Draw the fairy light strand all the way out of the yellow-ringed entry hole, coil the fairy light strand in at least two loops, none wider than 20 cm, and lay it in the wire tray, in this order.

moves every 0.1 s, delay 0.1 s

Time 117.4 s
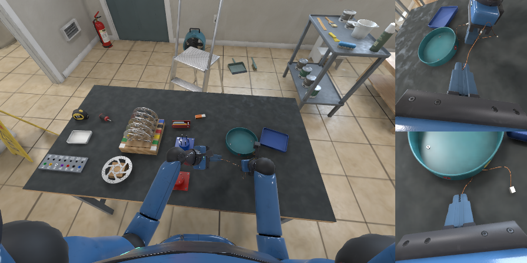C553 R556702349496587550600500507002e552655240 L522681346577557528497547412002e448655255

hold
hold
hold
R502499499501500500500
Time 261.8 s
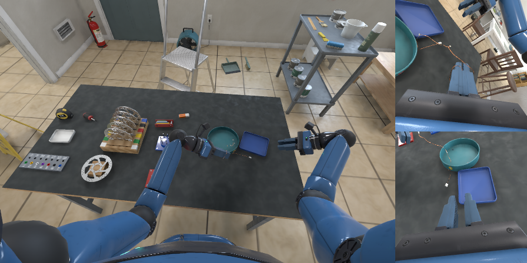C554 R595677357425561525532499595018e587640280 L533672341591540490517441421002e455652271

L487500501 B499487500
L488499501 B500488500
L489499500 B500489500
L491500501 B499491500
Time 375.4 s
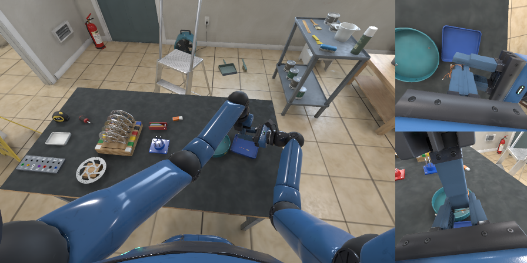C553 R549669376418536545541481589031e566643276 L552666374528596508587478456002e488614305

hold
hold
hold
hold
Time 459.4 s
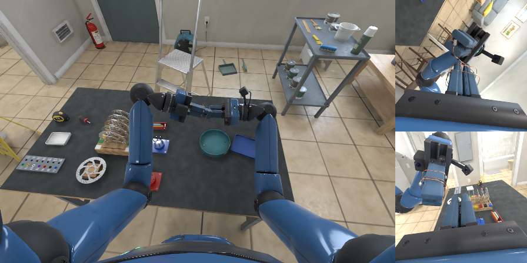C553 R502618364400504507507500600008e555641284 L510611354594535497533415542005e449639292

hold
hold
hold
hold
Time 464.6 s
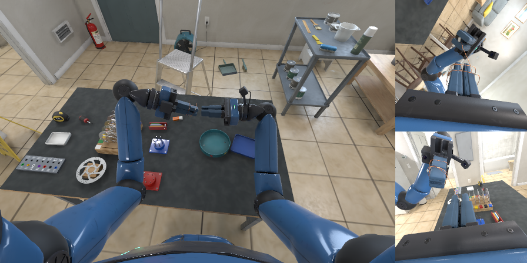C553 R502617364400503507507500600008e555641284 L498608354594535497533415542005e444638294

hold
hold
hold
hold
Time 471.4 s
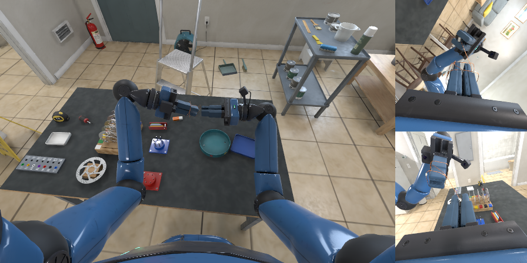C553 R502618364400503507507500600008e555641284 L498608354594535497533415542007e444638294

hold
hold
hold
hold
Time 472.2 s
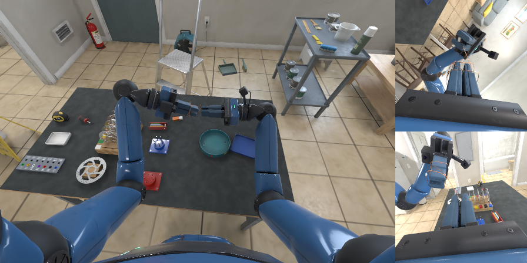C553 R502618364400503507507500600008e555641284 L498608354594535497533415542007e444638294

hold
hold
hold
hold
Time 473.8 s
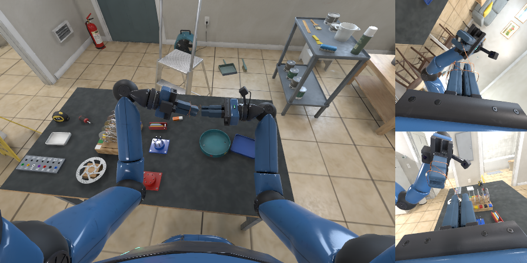C553 R502618364400503507507500600008e555641284 L498608354594535497533415542007e444638294

hold
hold
hold
R501496501
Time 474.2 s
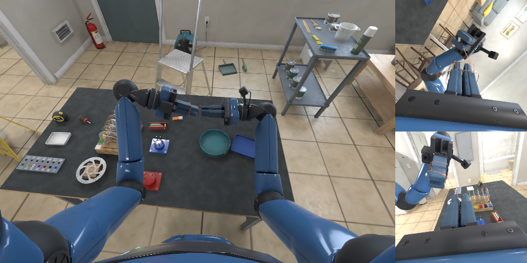C553 R502618364400503507507500600008e555641284 L498608354594535497533415542007e444638294

R500491502
R500488503
R500489503
R500493501
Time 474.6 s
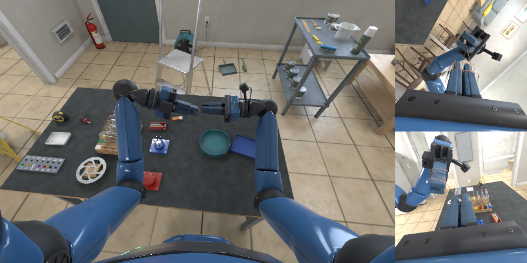C553 R502614365400504507507500600008e555640286 L498608354594535497533415541007e444638294

R500497500
hold
hold
hold
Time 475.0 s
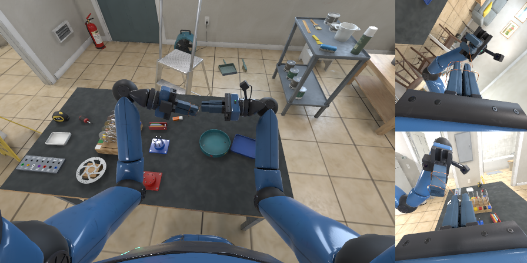C553 R502613365400504507507500600008e555639287 L498608354594535497533415541007e444638294

hold
hold
hold
hold
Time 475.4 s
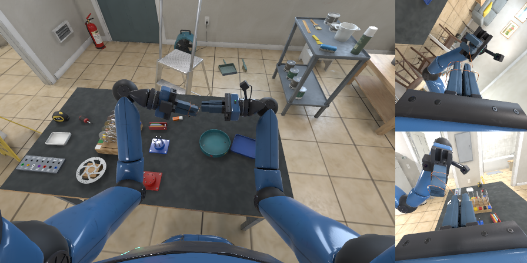C553 R502613365400504507507500600008e555639287 L498608354594535497533415541007e444638294

hold
hold
hold
hold
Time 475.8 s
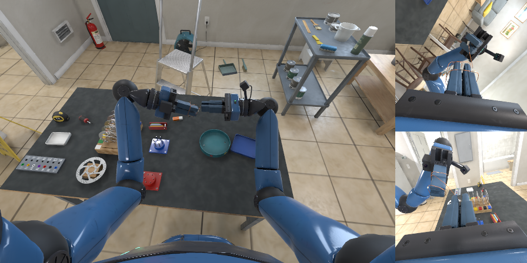C553 R502613365400504507507500600008e555639287 L498608354594535497533415541007e444638294

hold
hold
hold
hold
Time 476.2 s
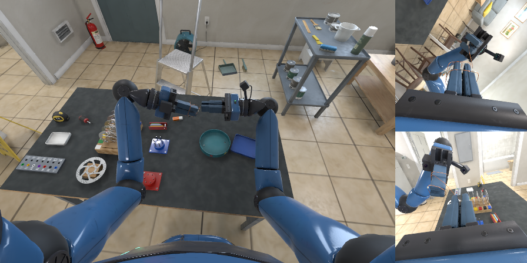C553 R502613365400504507507500600008e555639287 L498608354594535497533415541007e444638294

hold
hold
hold
hold
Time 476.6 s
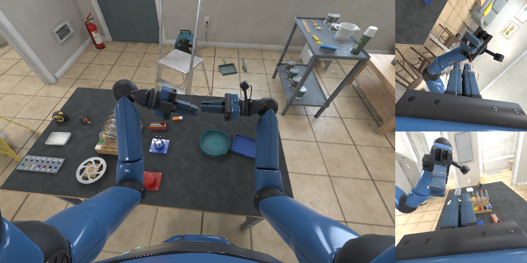C553 R502613365400504507507500600008e555639287 L498608354594535497533415541007e444638294

hold
hold
hold
hold
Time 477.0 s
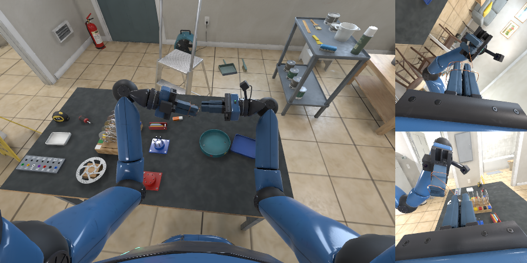C553 R502613365400504507507500600008e555639287 L498608354594535497533415541007e444638294

hold
hold
hold
hold
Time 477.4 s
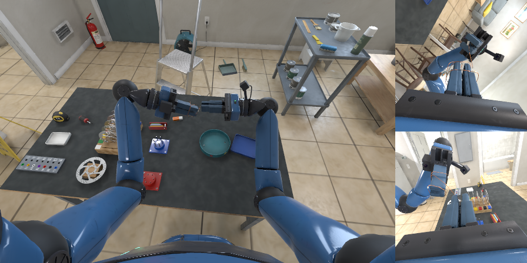C553 R502613365400504507507500600008e555639287 L498608354594535497533415541007e444638294

hold
hold
hold
hold
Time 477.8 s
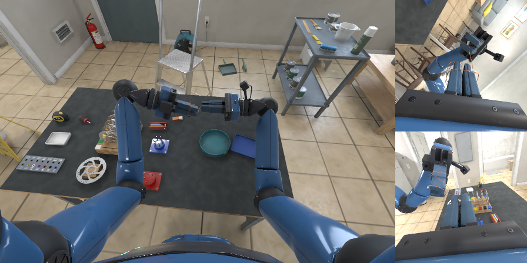C553 R502613365400504507507500600008e555639287 L498608354594535497533415541007e444638294

hold
hold
hold
hold
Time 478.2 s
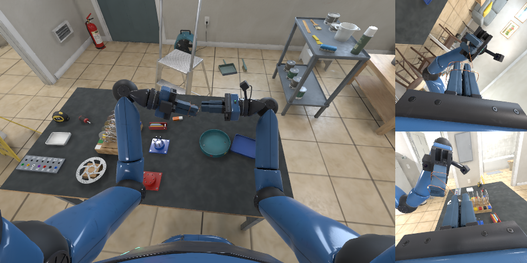C553 R502613365400504507507500600008e555639287 L498608354594535497533415541007e444638294

hold
hold
hold
hold
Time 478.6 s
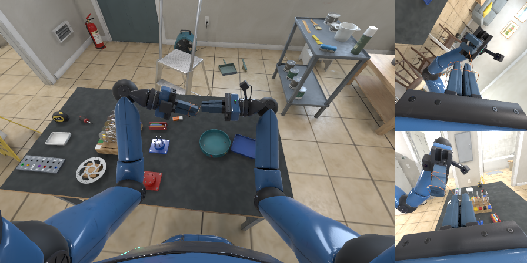C553 R502613365400504507507500600008e555639287 L498608354594535497533415541007e444638294

hold
hold
L500499499500500500505
hold
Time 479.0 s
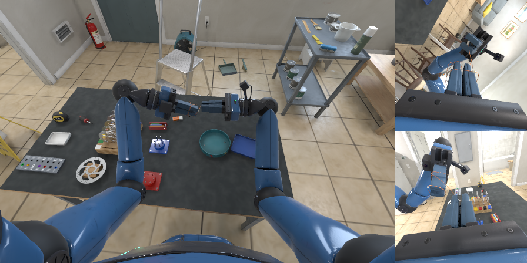C553 R502613365400504507507500600008e555639287 L498608354594535497533415541007e444638294

hold
hold
L500500500
hold
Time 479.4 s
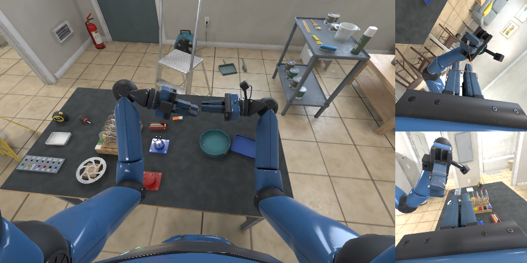C553 R502613365400504507507500600008e555639287 L498607354594535497533415541011e444638294

hold
hold
hold
hold
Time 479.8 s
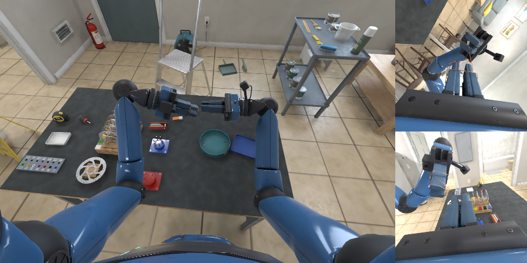C553 R502613365400504507507500600008e555639287 L498608354594535497533415542011e444638294

hold
hold
hold
hold
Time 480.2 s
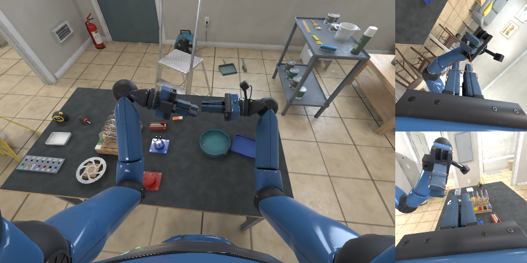C553 R502613365400504507507500600008e555639287 L498608354594535497533415542011e444638294

hold
hold
hold
hold
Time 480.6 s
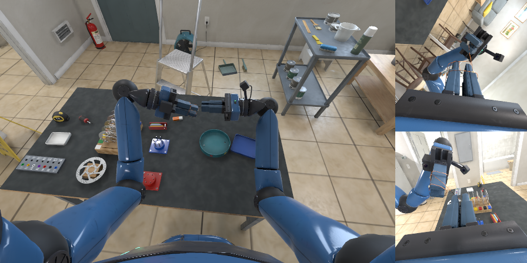C553 R502613365400504507507500600008e555639287 L498608354594535497533415542011e444638294

hold
hold
hold
hold
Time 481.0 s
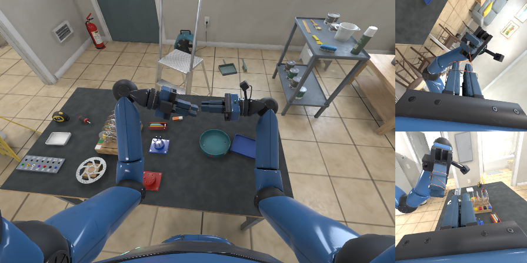C553 R502613365400504507507500600008e555639287 L498608354594535497533415542011e444638294

hold
hold
hold
hold
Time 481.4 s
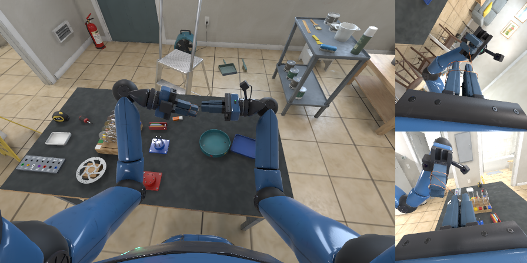C553 R502613365400504507507500600008e555639287 L498608354594535497533415542011e444638294

hold
hold
hold
hold
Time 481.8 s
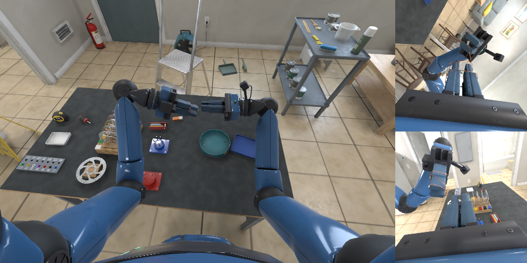C553 R502613365400504507507500600008e555639287 L498608354594535497533415542011e444638294

hold
hold
hold
hold
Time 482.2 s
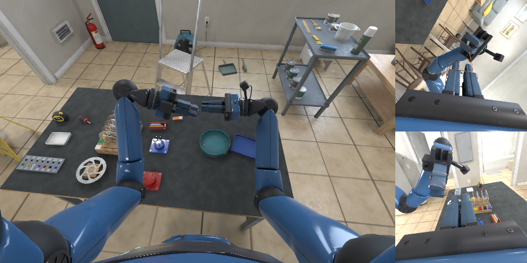C553 R502613365400504507507500600008e555639287 L498608354594535497533415542011e444638294

hold
hold
hold
hold
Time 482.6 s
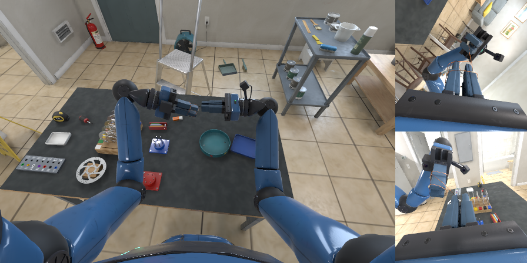C553 R502613365400504507507500600008e555639287 L498608354594535497533415542011e444638294

hold
hold
hold
hold
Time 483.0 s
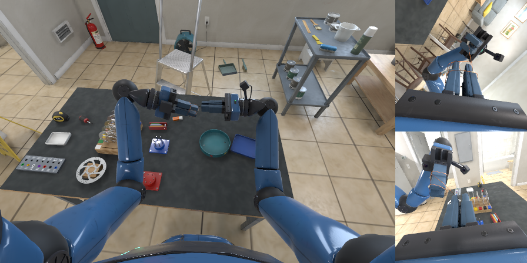C553 R502613365400504507507500600008e555639287 L498608354594535497533415542011e444638294

hold
hold
hold
hold
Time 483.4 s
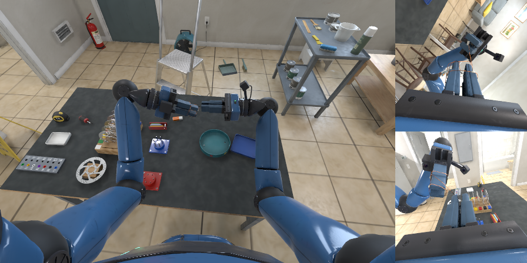C553 R502613365400504507507500600008e555639287 L498608354594535497533415542011e444638294

L500500500500500500497
hold
hold
hold
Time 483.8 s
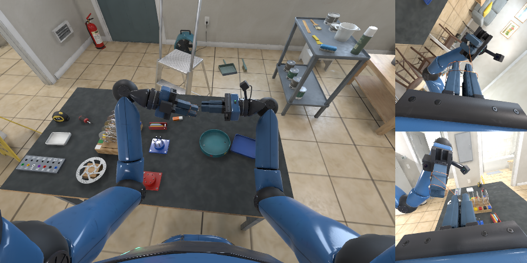C553 R502613365400504507507500600008e555639287 L498608354594535497533415542007e444638294

hold
hold
L500500501
hold
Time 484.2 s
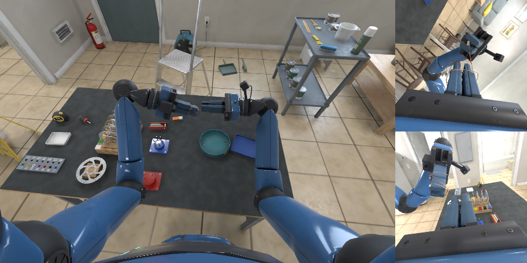C553 R502613365400504507507500600008e555639287 L498608354594535497533415542007e444638294

L499501501
L498500501
L497499500
L497499500
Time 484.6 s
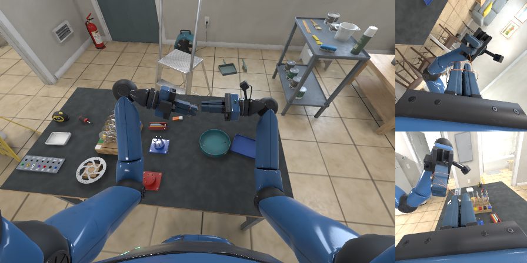C553 R502613365400504507507500600008e555639287 L497608355594535497533415542007e443637294

L496499500
L495498500
L495498500
L495498500
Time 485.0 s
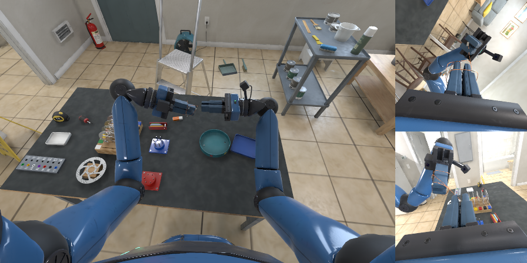C553 R502613365400504507507500600008e555639287 L495607355594535497533415542007e443637295

L496498500
hold
hold
hold
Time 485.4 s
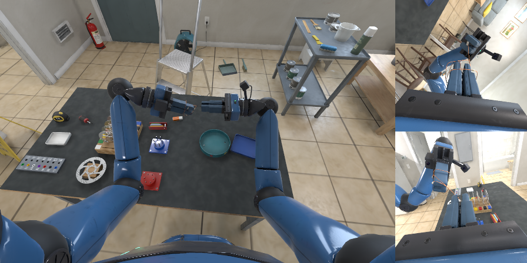C553 R502613365400504507507500600008e555639287 L494607355594535497533415542007e442637295

hold
hold
hold
hold
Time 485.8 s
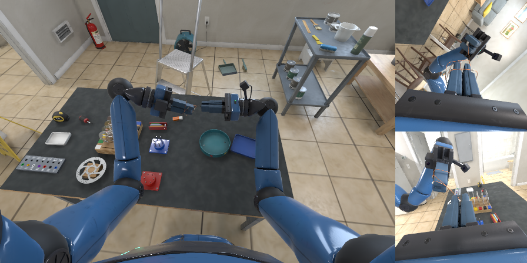C553 R502613365400504507507500600008e555639287 L494607355594535497533415542007e442637295

hold
hold
hold
hold
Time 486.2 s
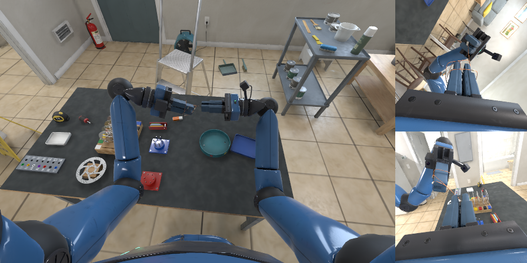C553 R502613365400504507507500600008e555639287 L494607355594535497533415542007e442637295

hold
hold
hold
hold
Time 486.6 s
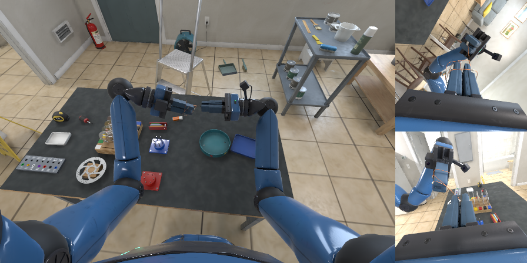C553 R502613365400504507507500600008e555639287 L494607355594535497533415542007e442637295

hold
hold
hold
hold
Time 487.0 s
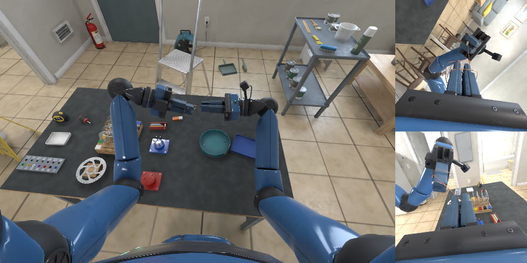C553 R502613365400504507507500600008e555639287 L494607355594535497533415542007e442637295

hold
hold
hold
hold
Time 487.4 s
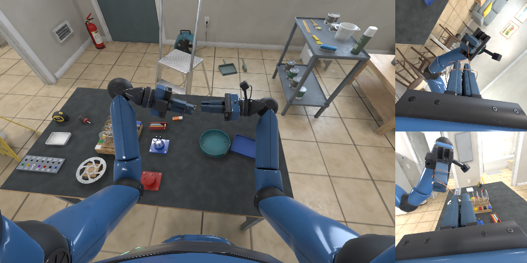C553 R502613365400504507507500600008e555639287 L494607355594535497533415542007e442637295

hold
hold
hold
hold
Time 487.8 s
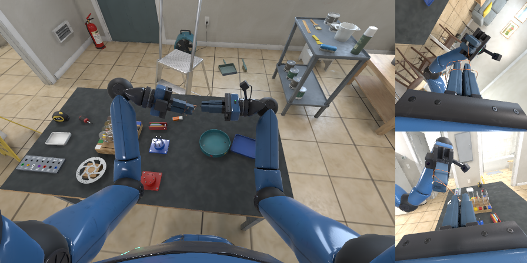C553 R502613365400504507507500600008e555639287 L494607355594535497533415542007e442637295

hold
hold
hold
hold
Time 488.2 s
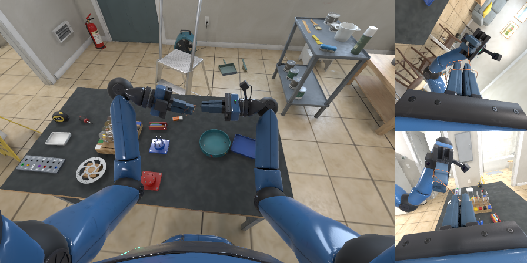C553 R502613365400504507507500600008e555639287 L494607355594535497533415542007e442637295

hold
hold
hold
hold
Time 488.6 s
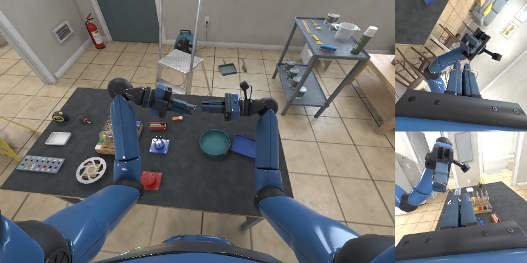C553 R502613365400504507507500600008e555639287 L494607355594535497533415542007e442637295

hold
hold
hold
hold
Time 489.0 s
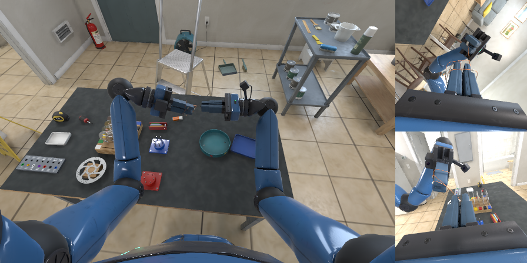C553 R502613365400504507507500600008e555639287 L494607355594535497533415542007e442637295

hold
hold
hold
hold
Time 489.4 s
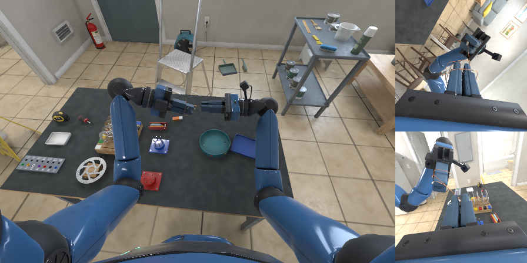C553 R502613365400504507507500600008e555639287 L494607355594535497533415542007e442637295

R501500498
R503501497
R505502497
R505502497
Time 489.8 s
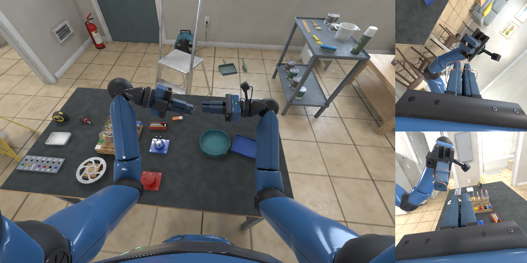C553 R502613364400504507507500600008e555640286 L494607355594535497533415542007e442637295

R504502496
R504502496
R505502497
R504502497
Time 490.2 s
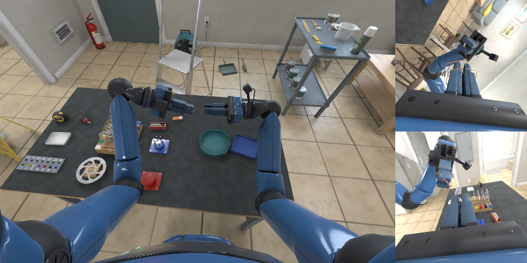C553 R504614363400504507507500600008e556640285 L494607355594535497533415542007e442637295

hold
R501500500
R501500500
hold
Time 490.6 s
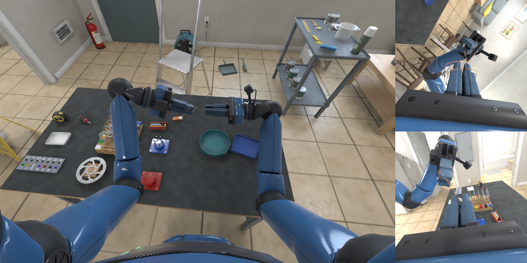C553 R505614362400504507507500600008e556641284 L494607355594535497533415542007e442637295

hold
hold
hold
hold
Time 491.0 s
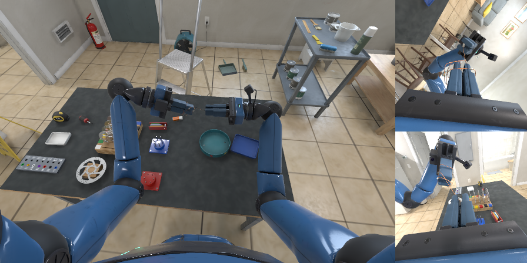C553 R506614362400504507507500600008e556641284 L494607355594535497533415542007e442637295

hold
hold
hold
hold
